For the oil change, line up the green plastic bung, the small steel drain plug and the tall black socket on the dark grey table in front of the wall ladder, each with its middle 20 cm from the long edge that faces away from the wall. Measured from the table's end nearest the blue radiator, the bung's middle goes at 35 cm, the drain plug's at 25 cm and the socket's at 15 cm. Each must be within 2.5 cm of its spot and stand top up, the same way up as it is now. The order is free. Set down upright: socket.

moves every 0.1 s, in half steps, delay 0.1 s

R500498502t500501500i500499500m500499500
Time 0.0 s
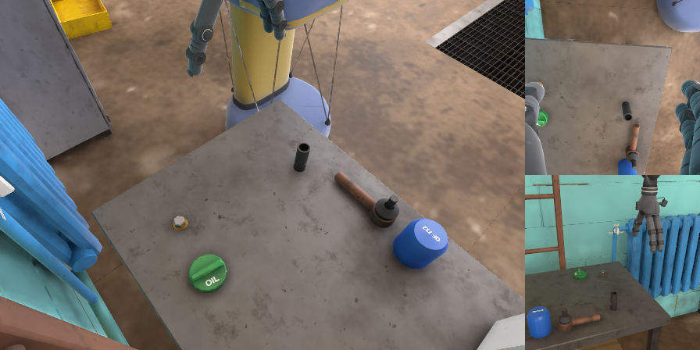C557 R496594379500600500576501565152t500408677i515590678m485590678e411490448

R496502496500502500500t500509500i500491500m500491500
R490512483500504500500t500512500i500488500m500488500
R480528464500506500500t500511500i500489500m500489500
R470544444500510500500t500508499i500490499m500490499
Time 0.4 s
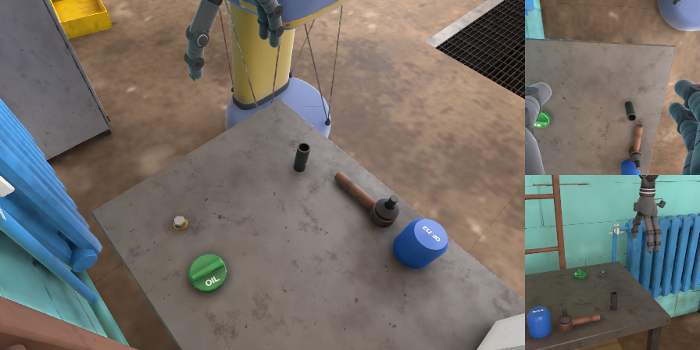C557 R494596376500600500577500564139t500418677i515580679m485580679e411491446

R465554430498512500500t500507500i500489500m500489500e500526460
R462560425498514500500t500506500i500489500m500489500e522500468
R460560425498514502500t500506500i500489500m500489500e522500464
R458558423498514502500t500507500i500489500m500489500e511522453
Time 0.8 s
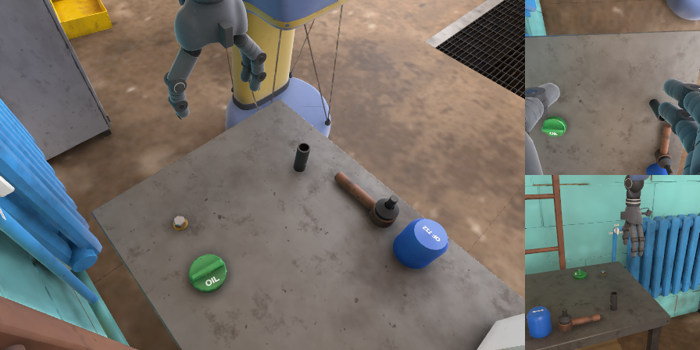C557 R486609360500600501583499556118t500427677i515567678m485567678e413494439

R456560421498514500500t500507500i500489500m500489500e500540448
R456562421496514500500t500508500i500489500m500489500
R458560421496514502500t500509500i500488500m500488500
R458560423498514502500t500509500i500488500m500488500
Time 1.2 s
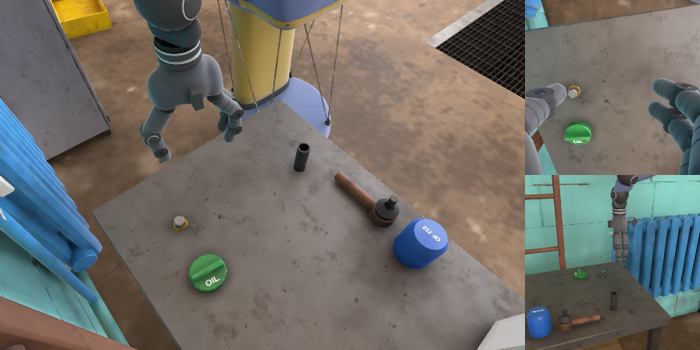C557 R477622343500600501588499548096t500436677i515554678m485554678e415500429

R460560425498514500500t500509500i500488500m500488500
R462558427496514500500t500509500i500488500m500488500
R468546440496512502500t500509500i500488500m500488500
R476530457498508502500t500511500i500488500m500488500
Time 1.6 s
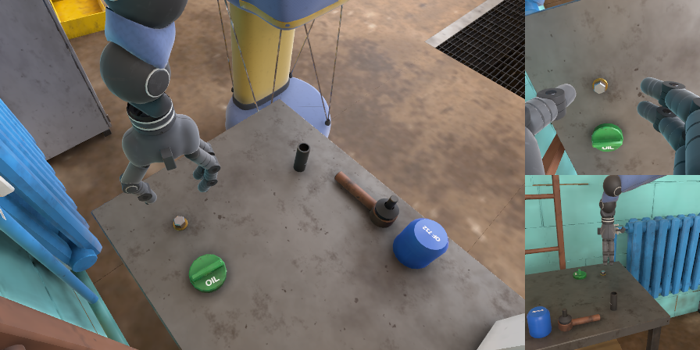C557 R469635327501600501592499539071t500447677i515540678m485540678e416509417

R488514477t500511500i500494500m500494500
Rt500512500i500495500m500495500
R500496502t500512500
R500496504498502500500t500501499
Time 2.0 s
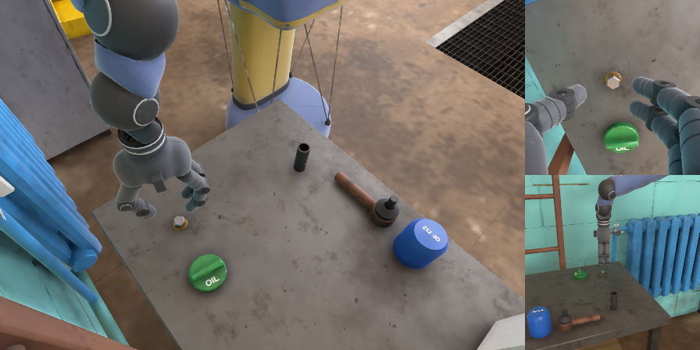C557 R467638322500600501593500537049t500460677i515531678m485531678e417513413

Rt500508498i500492498m500492498
Rt500505500i500499500m500499500
R502504500t500509499i500495499m500495499
R502514500t500515496i500491497m500491497
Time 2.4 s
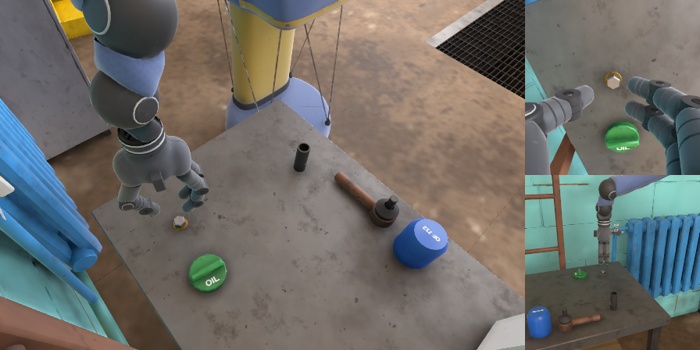C557 R466639322500600500593500536037t500468676i515527678m485527678e417513413

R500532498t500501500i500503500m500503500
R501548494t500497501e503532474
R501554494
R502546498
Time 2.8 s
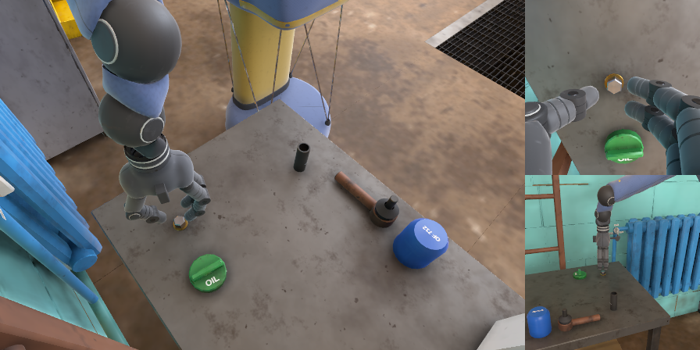C557 R467647321500600501593500536034t500471676i515527677m485527677e417517410

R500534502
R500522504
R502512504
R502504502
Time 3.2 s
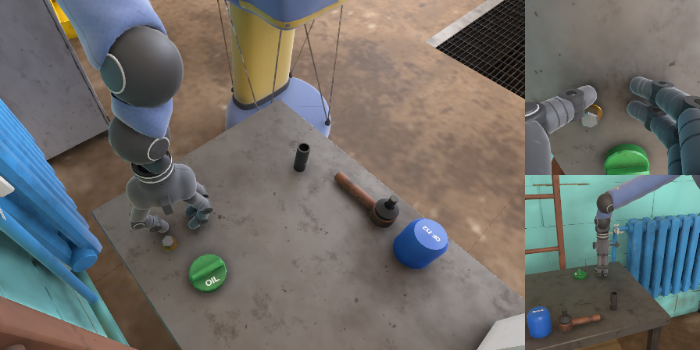C557 R467655321500600500593500536037t500470676i515529678m485529678e417522408

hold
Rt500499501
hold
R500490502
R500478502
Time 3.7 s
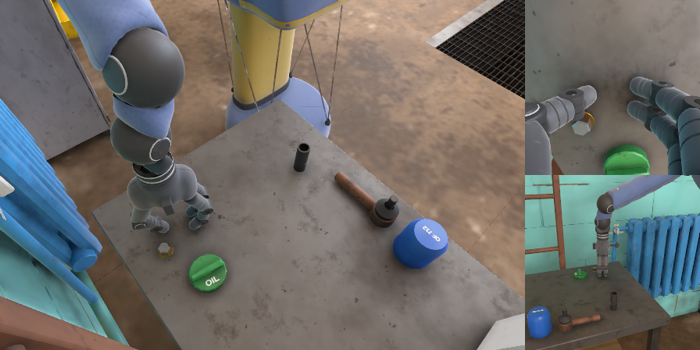C557 R467655321500600500593500536037t500470676i515529678m485529678e417522407

R497464492496500498500
R492458477490500497500
R482468458485500494500
R475486437481500494500
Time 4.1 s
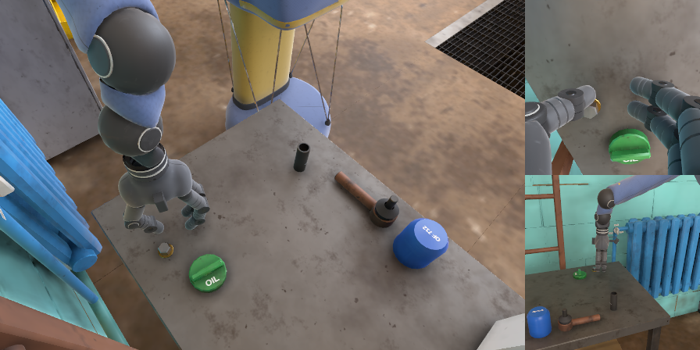C557 R466648317502600496593500536038t500469677i515529678m485529678e416520410

R476508443485500494500
R487526468488500497500
R497528490
R500524502496500500500
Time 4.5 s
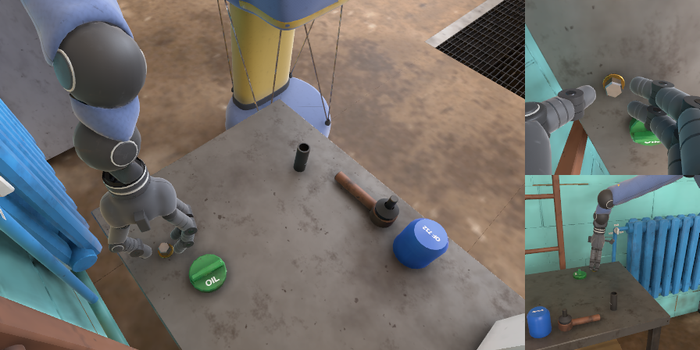C557 R462652306505599486593500536038t500469677i515529678m485529678e412525410

R502514504
hold
R500500502
Ri500501501
Rt500502499
Rt500510500i500493501m500492501
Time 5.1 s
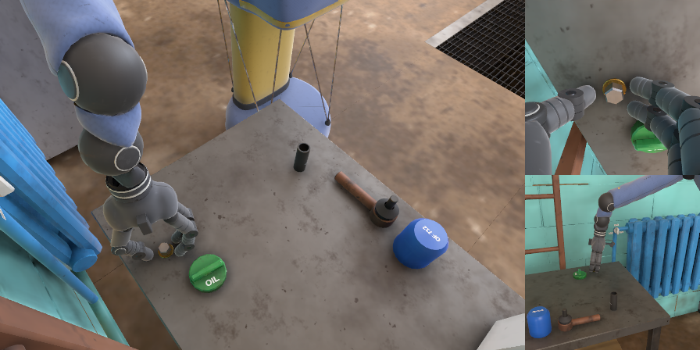C557 R462654307506599485593500536038t500469677i515529677m485529678e411527410

Rt500513500i500490501m500489501
Rt500512500i500489500m500488500
Rt500506500i500488500m500494500
Rt500504500i500495500m500494500
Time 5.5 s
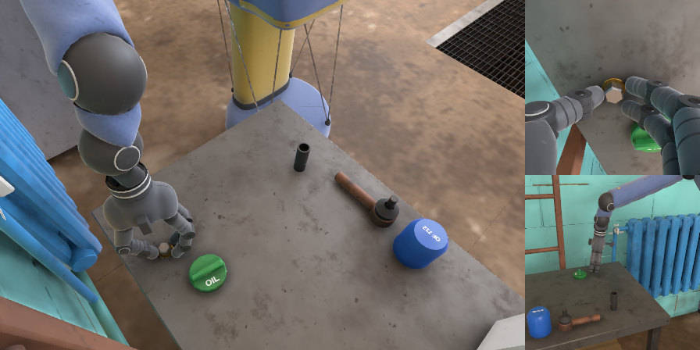C557 R462654306506599486593500536019t500480677i515522678m485520679e411527410

Rt500502499i500501500m500498499
Rt500506497i500498498m500496498
R500500502t500509496i500495498m500495497
R500490502t500509496i500493498m500495498
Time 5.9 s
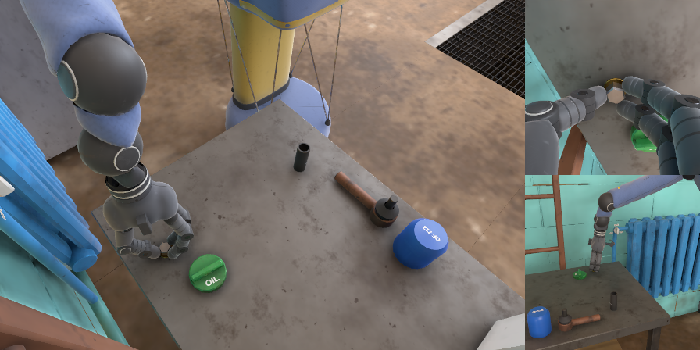C557 R462654306506599486593500536013t500483676i515520677m485515678e411527410

R500476502t500508497
R502464502i500492498e506484505
R502458504e508480505
R502468504
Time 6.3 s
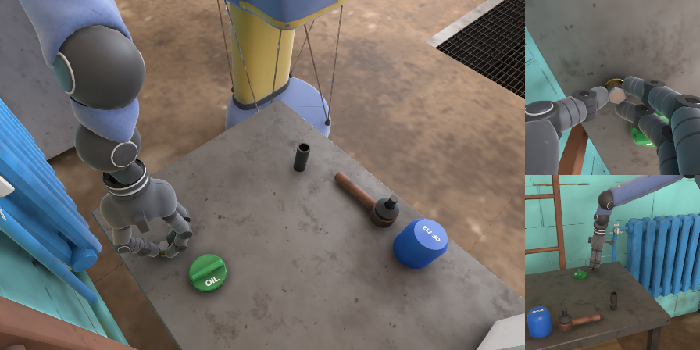C557 R462651306506599485593500536011t500485676i515520678m485515677e411525411

R500482502
hold
hold
hold
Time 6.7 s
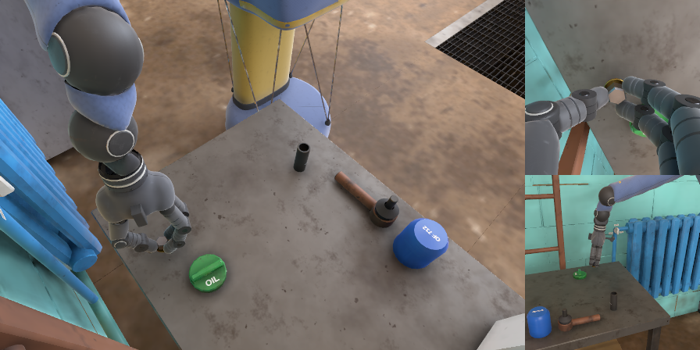C557 R462647306505599485593500536010t500485676i515520678m485515677e412522412

hold
hold
R502494504
R501492506
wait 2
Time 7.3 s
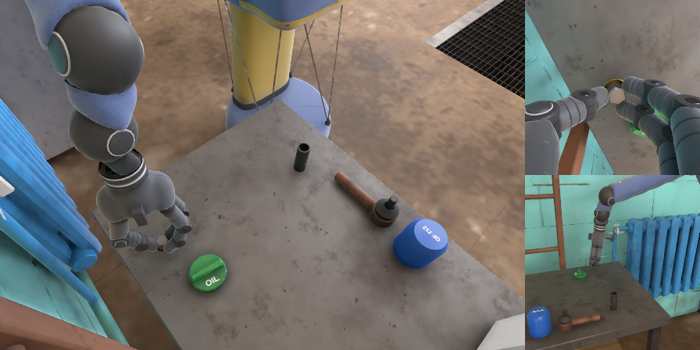C557 R462647307505599485593500536010t500485676i515520678m485515677e412522412

hold
R511494507500502500500
R527492515500506500500
R551492528500506500500
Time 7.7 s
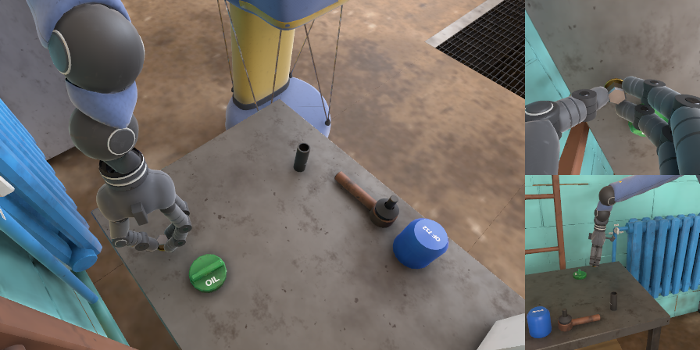C557 R463646307505599485594500535010t500485676i515520678m485514677e412522412

R570494538500506500500
R584494545500506500500
R589494548500506500500
R591494548500506498500e520504478
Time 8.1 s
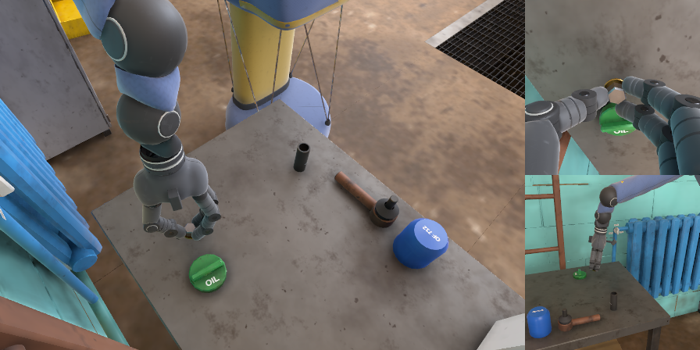C557 R476646314504599485595501531010t500485676i515520678m485514677e413522411

R593496548500504498500
R591496548502504498500t500506498i500491497
R591498548502506500500
R591498548500506500500
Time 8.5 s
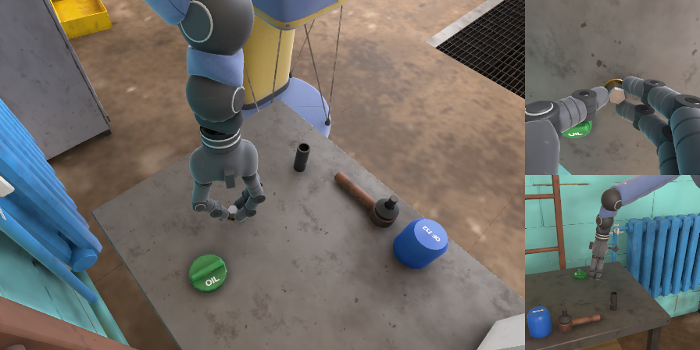C557 R496645324504599484596500527011t500484676i515520678m485514677e418521407

R591500548500506498500
R588506546500506498500e546490469
R582512543500506498500e552490467
R557520532500506498500e537502472
